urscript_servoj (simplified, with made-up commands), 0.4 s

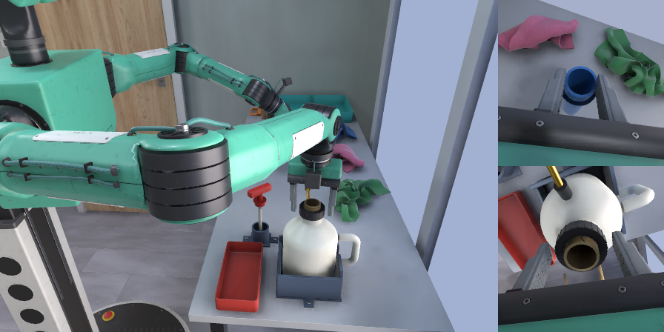R joints 98 27 -104 85 -82 81 -17, 654 -123 215, 0 0 -100, 96 -28 0, 72. L joints 86 63 -98 105 37 -49 -111, 714 372 214, 78 4 -63, 5 -100 1, 36. Torso joints 677. Base. Camera 506 -775 685, 1 88 -48, 100 -3 -3
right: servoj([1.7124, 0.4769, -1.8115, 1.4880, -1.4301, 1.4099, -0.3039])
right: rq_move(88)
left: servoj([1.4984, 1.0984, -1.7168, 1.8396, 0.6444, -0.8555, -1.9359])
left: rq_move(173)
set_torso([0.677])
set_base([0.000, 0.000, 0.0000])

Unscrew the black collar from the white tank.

right: servoj([1.7388, 0.4708, -1.8543, 1.4886, -1.4046, 1.3804, 0.6760])
left: servoj([1.4969, 1.0987, -1.7169, 1.8394, 0.6425, -0.8537, -1.9342])
left: rq_move(201)
set_torso([0.678])
set_base([0.000, 0.000, -0.0002])
